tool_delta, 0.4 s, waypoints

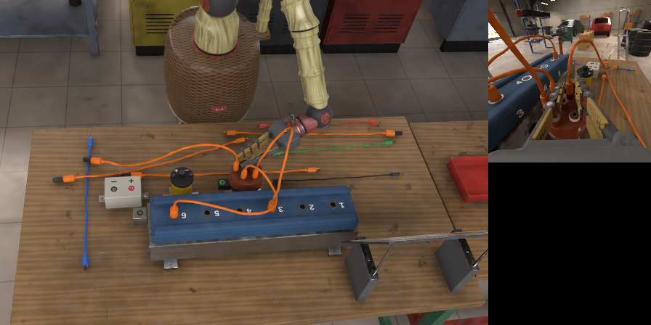R 141 1277 1019, -82 27 -50, -52 1 86, 23. Base. Camera 2262, 9 78 62, 99 -11 0

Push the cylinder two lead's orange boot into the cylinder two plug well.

R508537478492493521525 B500500500
